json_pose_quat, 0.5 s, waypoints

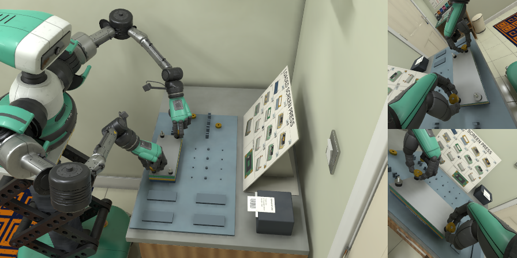R 420 -34 79, -1 0 -100, 99 17 -1, 18, tips 16 30 124, 24 63 125, 6 64 126, -10 41 57, -22 41 51. L 479 154 79, 0 1 -100, -34 94 1, 18, tips 16 -29 124, 24 -62 125, 6 -63 125, -10 -41 57, -22 -41 52. Base. Camera 681 -966 1080, -9 75 -66, 99 10 -2
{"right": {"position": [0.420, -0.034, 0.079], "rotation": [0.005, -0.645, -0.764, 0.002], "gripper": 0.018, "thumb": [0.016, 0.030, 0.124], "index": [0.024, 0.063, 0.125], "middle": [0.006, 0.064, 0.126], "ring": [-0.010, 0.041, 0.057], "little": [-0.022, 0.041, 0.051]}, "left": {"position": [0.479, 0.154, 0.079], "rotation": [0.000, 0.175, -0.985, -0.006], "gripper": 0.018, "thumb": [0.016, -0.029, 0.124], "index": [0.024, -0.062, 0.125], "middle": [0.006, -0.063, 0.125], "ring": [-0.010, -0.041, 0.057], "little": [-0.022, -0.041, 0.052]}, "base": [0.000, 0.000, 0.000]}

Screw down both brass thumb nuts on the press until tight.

{"right": {"position": [0.422, -0.034, 0.079], "rotation": [0.002, -0.930, -0.368, 0.005], "gripper": 0.003, "thumb": [0.017, 0.041, 0.121], "index": [0.023, 0.057, 0.123], "middle": [0.006, 0.058, 0.124], "ring": [-0.010, 0.043, 0.056], "little": [-0.021, 0.041, 0.051]}, "left": {"position": [0.478, 0.153, 0.079], "rotation": [0.003, -0.317, -0.948, -0.001], "gripper": 0.003, "thumb": [0.015, -0.038, 0.122], "index": [0.023, -0.057, 0.124], "middle": [0.006, -0.057, 0.123], "ring": [-0.010, -0.042, 0.056], "little": [-0.022, -0.042, 0.051]}}
